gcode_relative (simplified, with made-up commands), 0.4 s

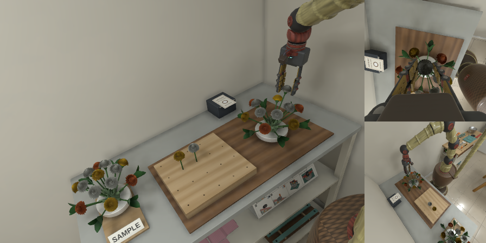R 599 -56 216, 10 6 -99, -86 -50 -11, 44. Base. Camera -161 455 761, 81 -5 -59, -21 -96 -20

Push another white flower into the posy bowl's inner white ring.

G91 G1 X-0.9 Y3.1 Z-8.4 A0.0 B0.0 C0.0 S34.5
